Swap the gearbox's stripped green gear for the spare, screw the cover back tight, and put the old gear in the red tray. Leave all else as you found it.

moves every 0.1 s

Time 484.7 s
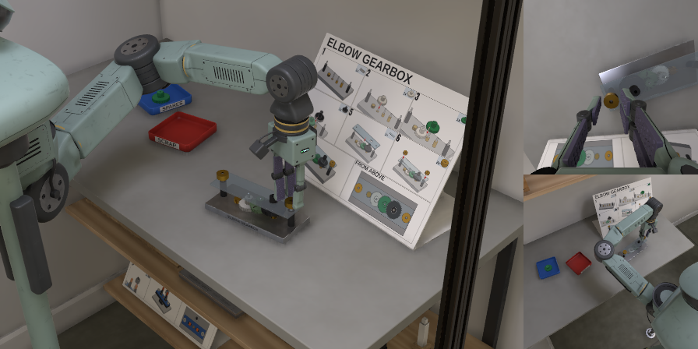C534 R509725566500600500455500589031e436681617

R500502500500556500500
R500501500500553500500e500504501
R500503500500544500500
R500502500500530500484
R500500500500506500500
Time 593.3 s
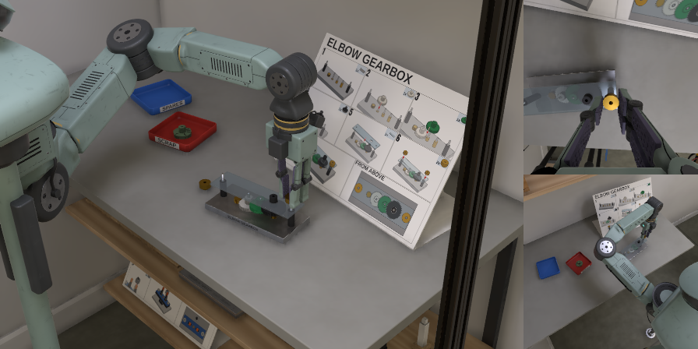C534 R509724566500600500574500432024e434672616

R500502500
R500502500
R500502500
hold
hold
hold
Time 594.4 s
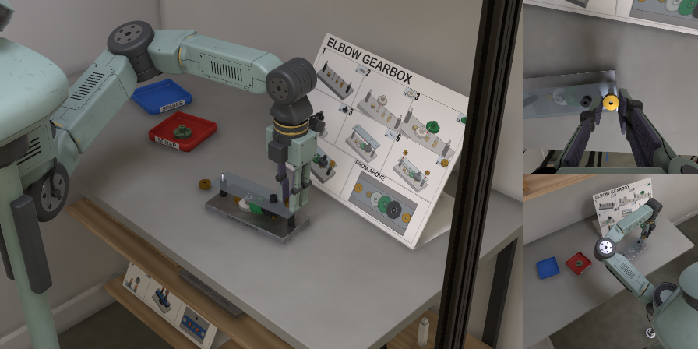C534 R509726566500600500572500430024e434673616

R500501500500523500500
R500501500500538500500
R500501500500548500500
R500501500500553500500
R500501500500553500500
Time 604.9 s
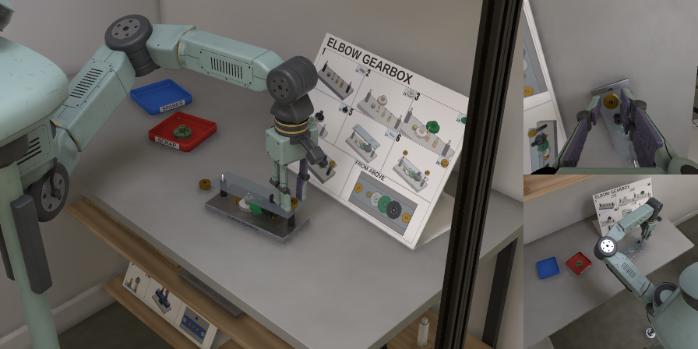C534 R509725566500600500423500436031e433669615

R500500500500445500500e500503501
R500500500500445500500
R500500500500444500500e501503501
R500499500500444500500
R500500500500444500500e501503501
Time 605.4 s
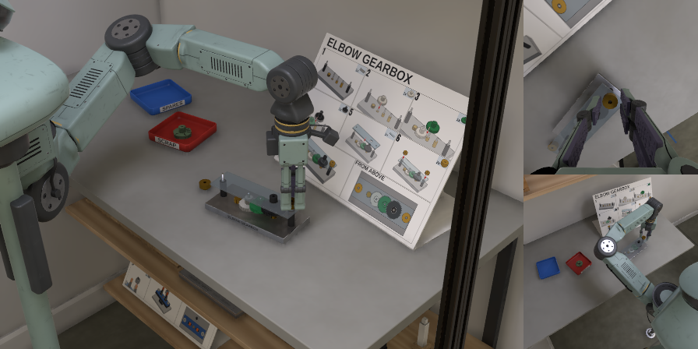C534 R509725566500600500516500401031e433669615

R500500500500444500500e501503501
R500501500500445500500
R500500500500445500500e500500500
R499500500500444500500e500501500
R500501500500443500500e500503501
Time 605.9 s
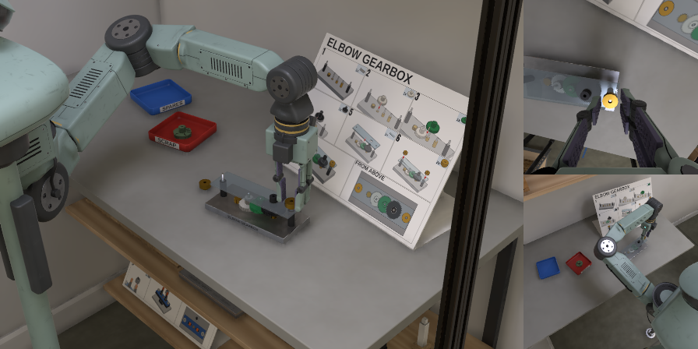C534 R509725566500600500593500463031e433669615

R500501500500443500500e501502500
R500502500500444500500
R500502500500445500500
R500502500500456500500
R500502500500470500483
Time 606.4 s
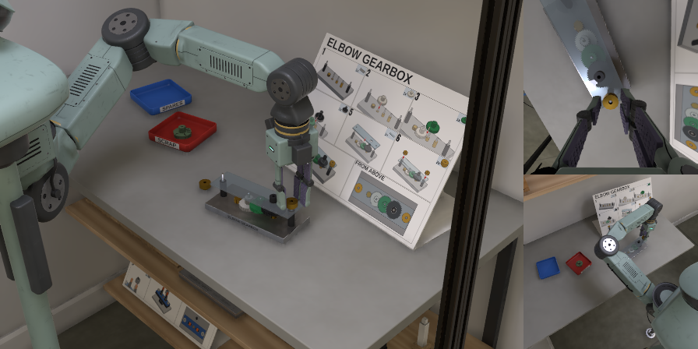C534 R509726566500600500586500551031e432665613

R500501500500494500500e500502501
R499500500500518500500
R499500500500538500500
R500500501500550500500
R500500501500555500500
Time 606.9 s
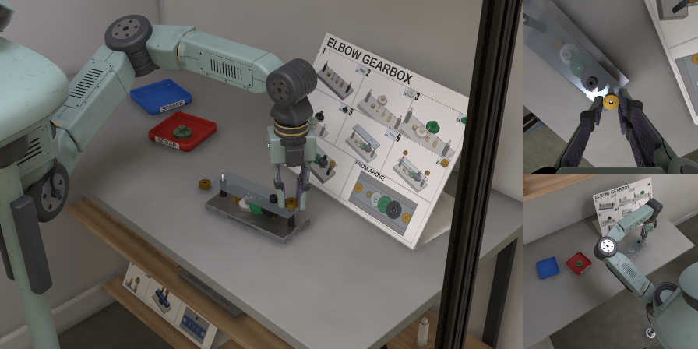C534 R509727566500600500600500501024e433669615

R500500501500557500500
R500500501500557500500
R500500501500556500500e504518504
R501500501500555500500
R501500501500556500500
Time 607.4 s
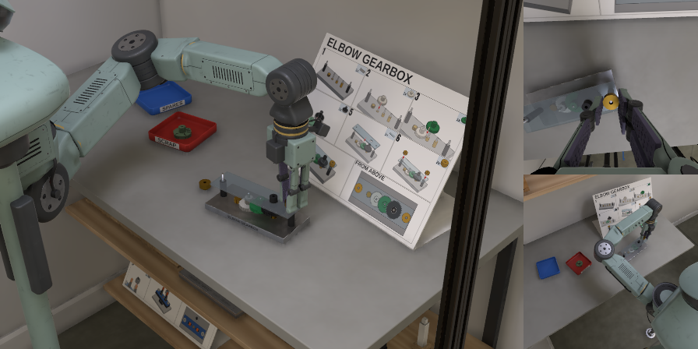C534 R508727566500600500551500414024e435678617

R501500501500555500500
R501500500500556500500e501504501
R501500500500556500500e501498499
R501500500500556500500
R501500500500556500500e502505500
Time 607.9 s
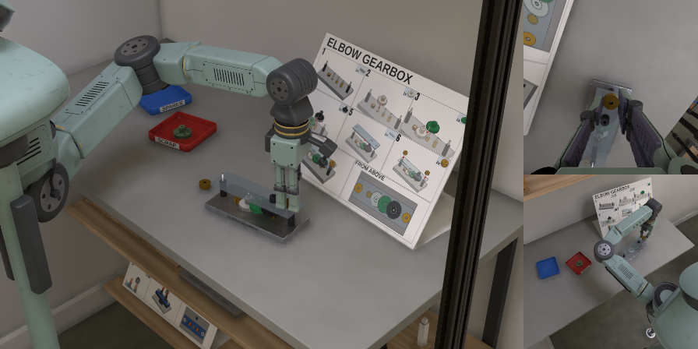C534 R509727566500600500452500412024e436681617

R501500500500556500500e500496499
R501500499500557500500
R501500499500556500500
R501500499499555500500e498496500
R500500499499556500500
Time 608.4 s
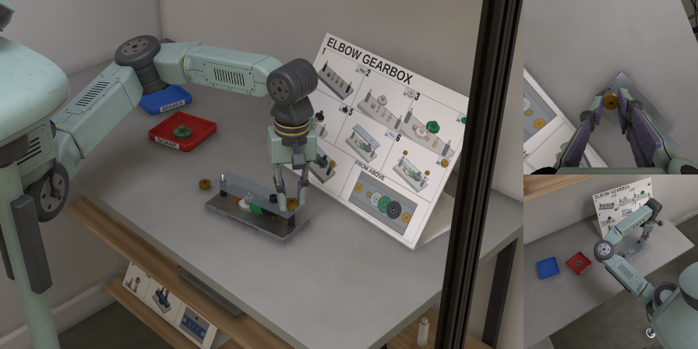C534 R509727566500600500400500497024e436681617

R500500499500556500500
R500500499500557500500e500499500
R500500499500556500500e497493500
R500500499500556500500
R499500499500555500500e502505500
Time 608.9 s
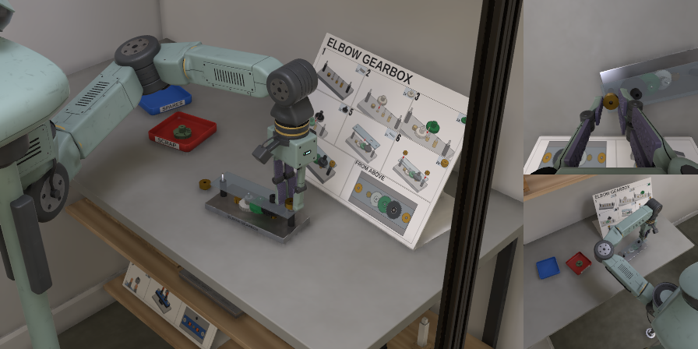C534 R509727566500600500447500585024e436681617

R499500499500556500500e499497500
R499500499500555500500
R499500500500554500500
R499500500500544501500
R499500500500532501500
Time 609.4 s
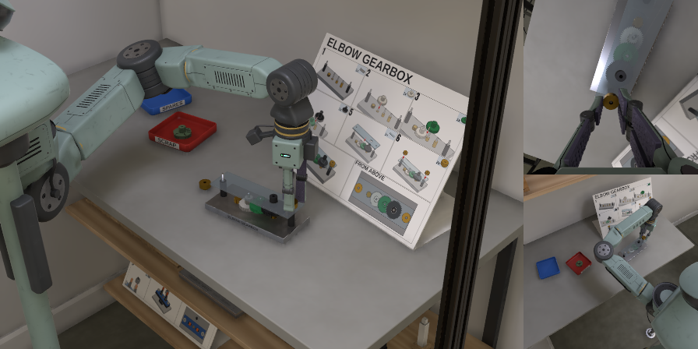C534 R509727566500600500530500595024e437683617

R499500500500517500500
R499500500500506500500
hold
hold
R500500500500488500510
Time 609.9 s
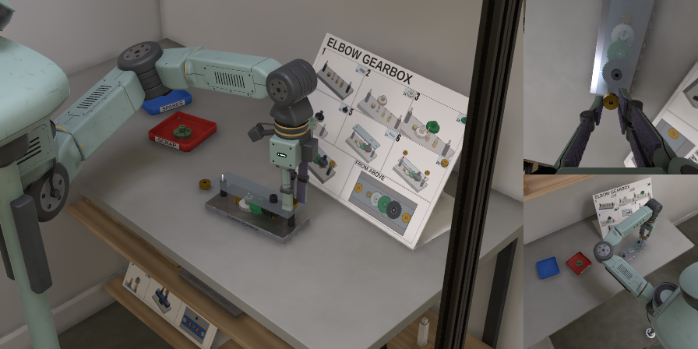C534 R509727566500600500543500590024e437684618

R500500500500475500507
R500499500500461501500
R500498500500450500500
R500498500500445500500
R500498501500445500500e495484498
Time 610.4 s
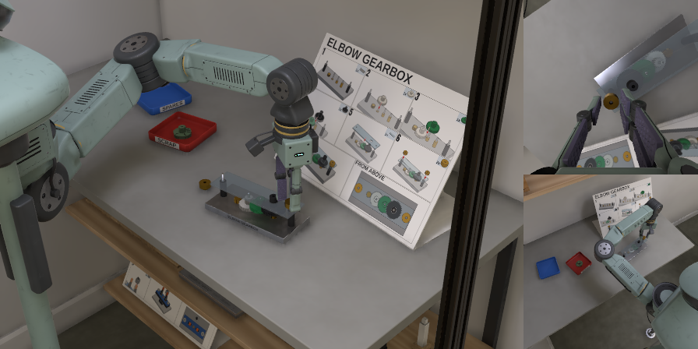C534 R509726566500600500462500592031e436679617

R501498500500445500500
R500498500500445500500
R500499500499445500500
R500499501500444499500
R500500500500445500500e497491498
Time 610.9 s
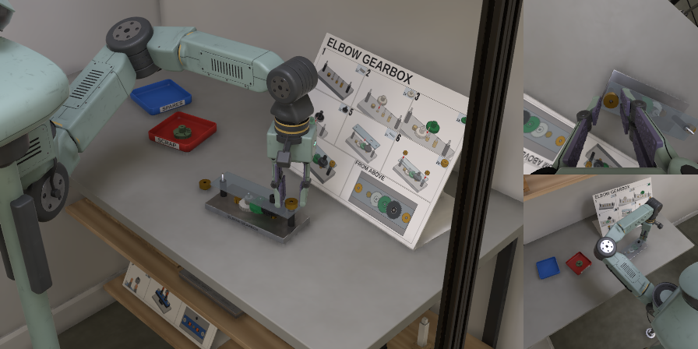C534 R509725566500600500401500514031e433671615

R500500499500445500500e499498500
R500500500500445500500
R500500500500445500500e500500500
R500500500500444500500e500503501
R500500500500444500500e500503501
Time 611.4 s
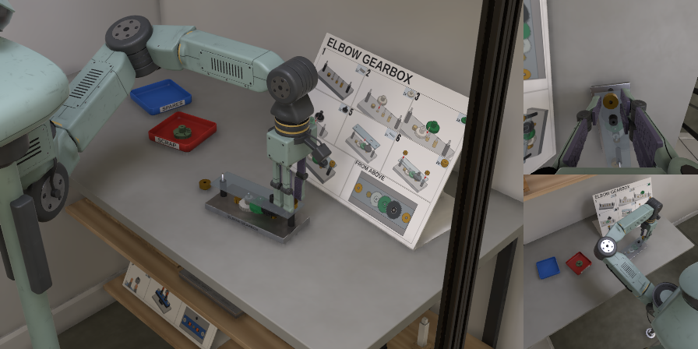C534 R509726566500600500430500429031e433670615

R500500500500445500500e500501500
R500500500500444500500e499499500
R500500500500444500500e500502501
R500500500500445500500
R500500500500445500500e500499500
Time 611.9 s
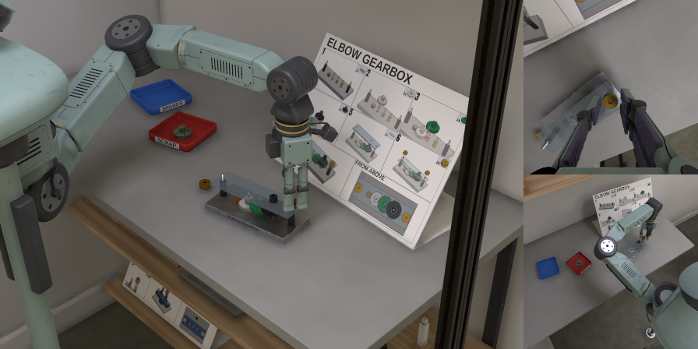C534 R509726566500600500536500407031e433669615

R500500500500445500500e500502501
R500500500500445500500e499499500
R500500500500444500500e501502500
R500500500500444500500
R500502500500444500500e501504501
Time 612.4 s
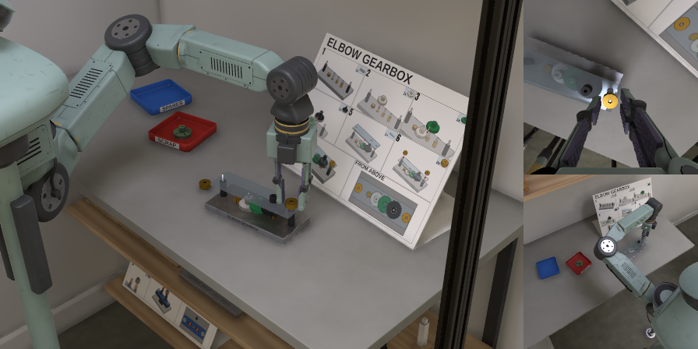C534 R509726566500600500599500483031e433669615

R500502500500443500500e501503501
R500502500500447500500
R500502500500455500500
R500502499500470500484
R499501500500494500500
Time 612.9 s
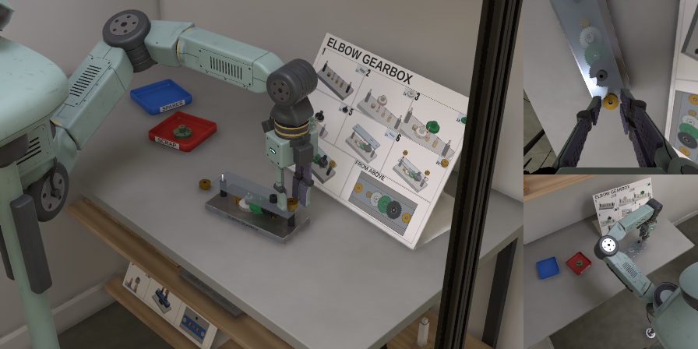C534 R509727566500600500583500556029e433666614

R499500500500518500500
R499500501500538500500e503515505
R500500501500550500500
R500500501500556500500
R500500501500556500500
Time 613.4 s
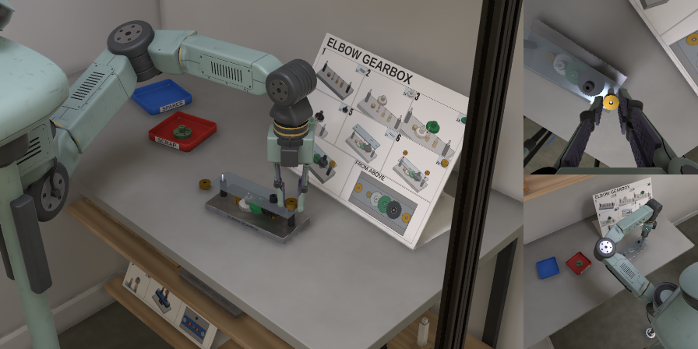C534 R509727566500600500598500479024e434673616

R500500501500556500500
R500500501500555500500
R501500501500556500500e505517502
R501500500500556500500
R501500500500555500500
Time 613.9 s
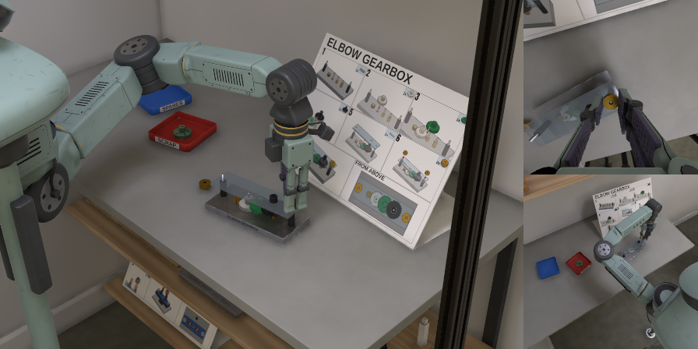C534 R509727566500600500531500405024e436681617

R501500500500555500500e499497500
R501500500500555500500
R501500500500556500500
R501500500500556500500e499498500
R501500500500556500500e499494499
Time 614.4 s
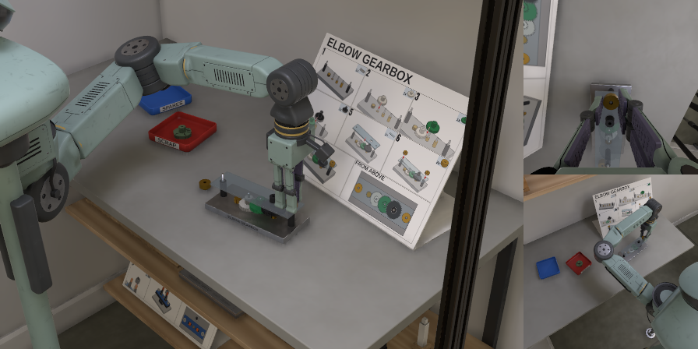C534 R509727566500600500434500425024e436681617

R501500500500556500500
R501500499500555500500e500500500
R500500499500555500500e499494499
R500500499500556500500
R500500499500556500500e501505501
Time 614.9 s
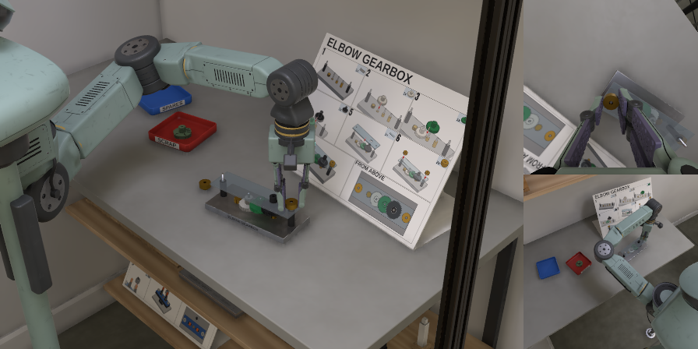C534 R509727566500600500402500518024e436681617

R500500499500556500500e499497500
R500500499500556500500
R500500499500555500500
R500500499500556500500e498497500
R499500499500556500500
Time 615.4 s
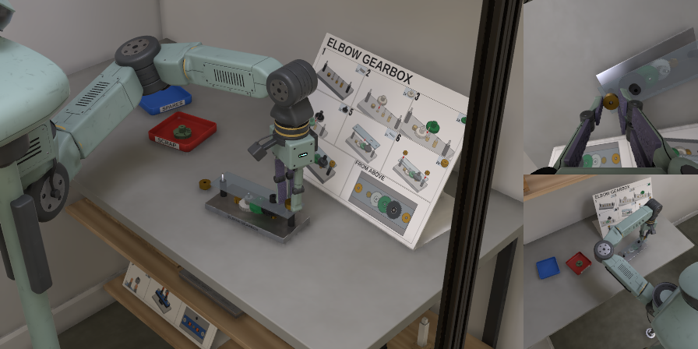C534 R509727566500600500466500594024e436681617

R499500500500556500500e501503500
R499500500500554501500
R499500500500545501500
R499500500500532500500
R500500500500517500500
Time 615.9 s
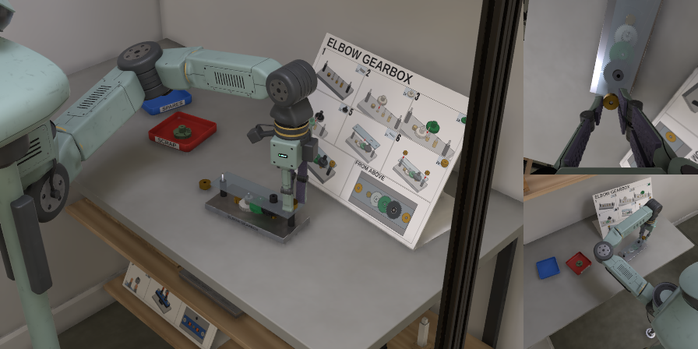C534 R509727566500600500543500590024e437684617

hold
hold
R500500500500488500510
R500500500500475500507
R500499500500461500500
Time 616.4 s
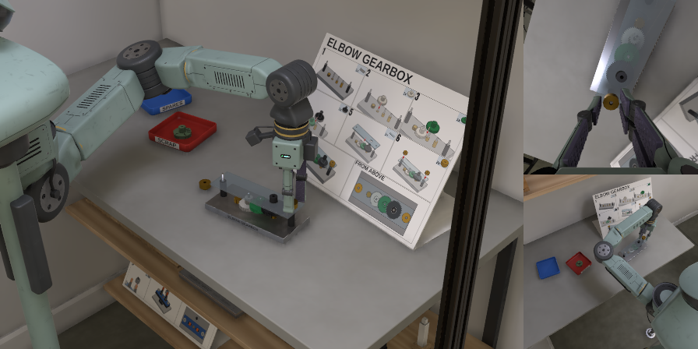C534 R509727566500600500521500598031e437684617

R500498500500450500500
R500498500500446500500
R500498501500445500500
R501498500499444500500
R500498500499445500500
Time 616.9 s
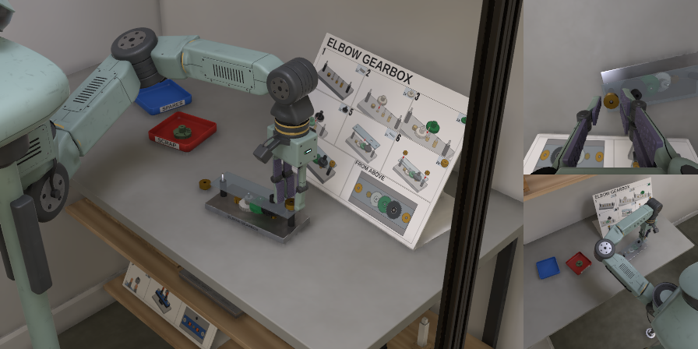C534 R509726566500600500428500569031e435677616

R500499500500445500500
R500499500500445500500
R500500500500444500500
R500500500500444500500e498495499
R500499500500444500500e499498500
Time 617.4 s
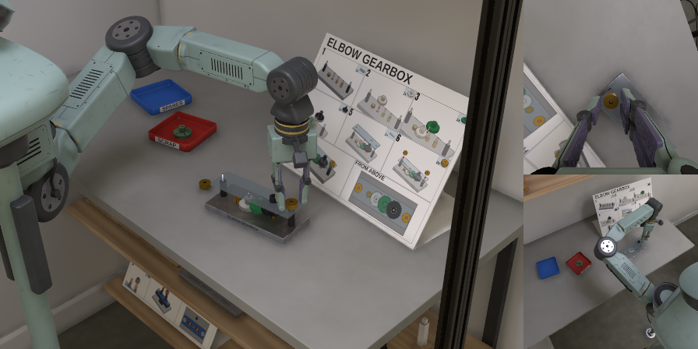C534 R509726566500600500404500473031e433670615

R500500500500445500500e499496499
R500500500500444500500e500500500
R500500500500444500500
R500500500500444500500e501504501
R500500500500444500500
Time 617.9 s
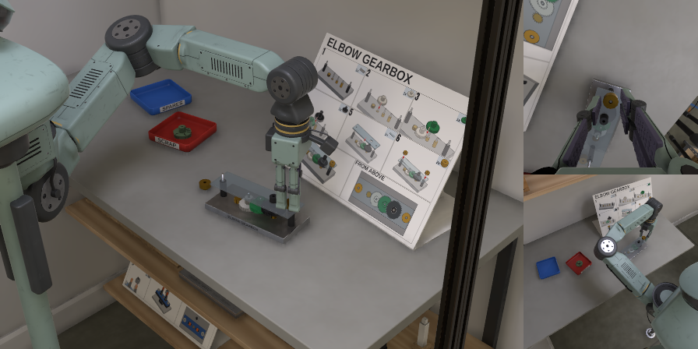C534 R509726566500600500474500404031e433670615

R500500500500445500500e500503501
R500500500500443500500e500502501
R500500500500443500500
R500500500500445500500e500500500
R500500500500445500500e501503501
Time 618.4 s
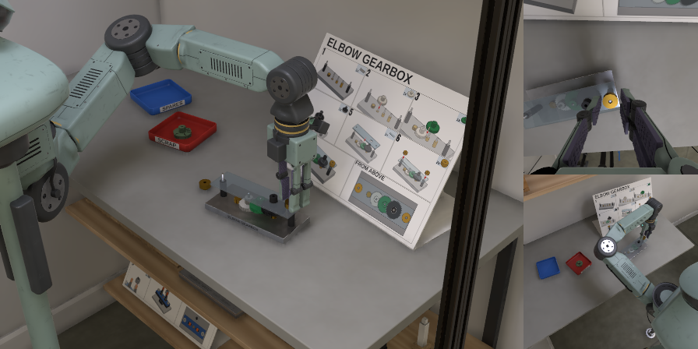C534 R509726566500600500570500429031e433669615

R500501500500445500500e501503501
R500501500500444500500e501501500
R500501500500444500500
R500502500500444500500e501501500
R500502500500446500500e501504501
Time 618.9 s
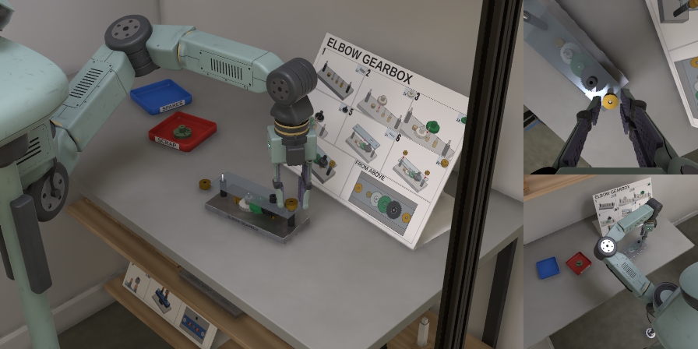C534 R509726566500600500597500524031e433669615

R500502500500456500500
R500501500500470500484
R499500499500494500500
R499501500500517500500
R499501501500536500500
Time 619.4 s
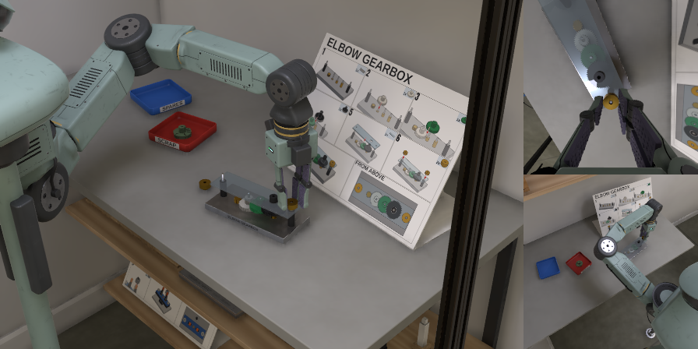C534 R509727566500600500589500546025e433669615

R500501501500548500500e504518505
R500501501500553500500
R500501501500555500500
R500501501500554500500
R500501501500555500500
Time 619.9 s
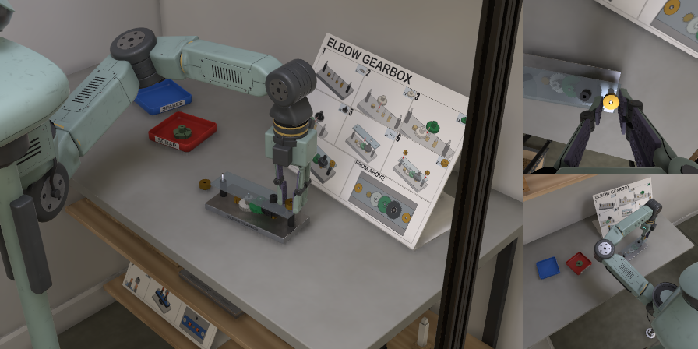C534 R509727566500600500584500446024e434677617

R500501501500554500500
R501501501500554500500
R501501501500554500500
R501501500500554500500e500500500
R501501500500554500500
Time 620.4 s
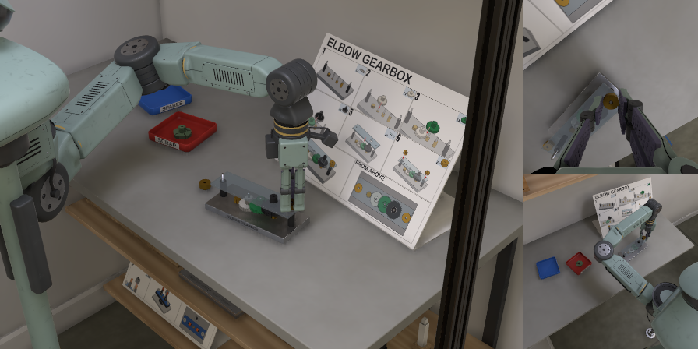C534 R509727566500600500500500400024e436681617

R501501500500554500500
R501501500500554500500e500496499
R501501500500553499500
R501501500500554499500
R501501499500554500500e502504500
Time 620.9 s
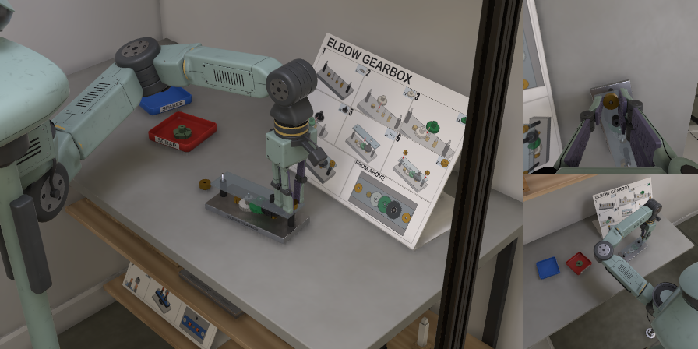C534 R509727566500600500416500446024e436682617

R501501499500554500500e499493499
R501501499500553500500
R500501499500553500500
R500501499500553500500e498497500
R500501499500554500500
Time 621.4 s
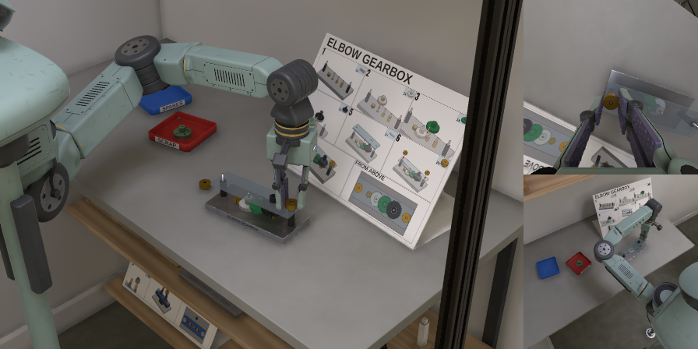C534 R509727566500600500409500541024e436681617

R500501499500551500500
R500501500500544500500
R500500500500532500500
R501500500500518500500
R500500500500507500500
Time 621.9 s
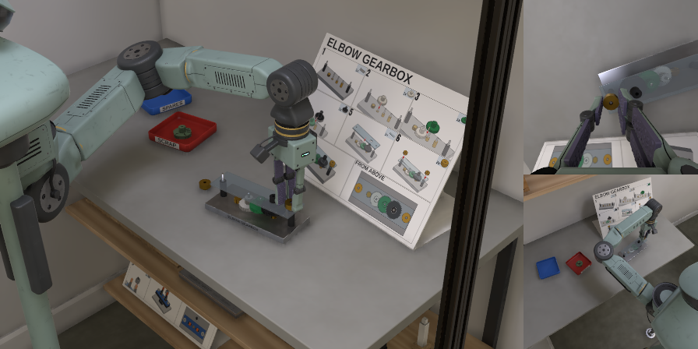C534 R509727566500600500446500584024e437684617

hold
hold
R500500500500508500500e496490500
R500500500500515500500e495484499
R500500500500518500500
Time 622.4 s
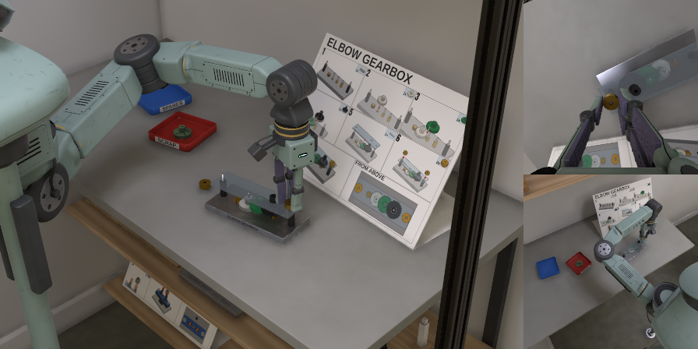C534 R509727566500600500455500589024e436680617

R500500500500517500500
R500500500500511500500
hold
hold
R500500500500490500510
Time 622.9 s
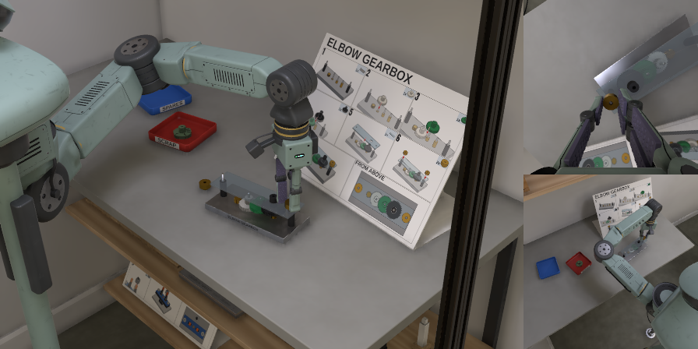C534 R509727566500600500468500595024e436681617

R501500499500477500507
R500499499500463500500
R500498500500453500500
R500498501500449500500
R500498500500447500500
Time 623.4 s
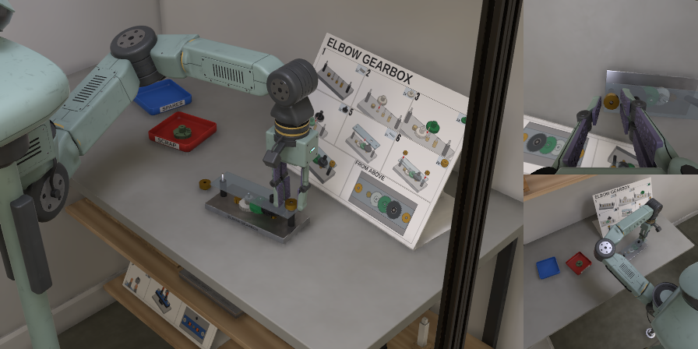C534 R509727566500600500411500545031e435676616

R500498500500447500500
R500498500500447500500
R500498500500447500500e497491498
R500498500500449499500e499498500
R500498500500459500500
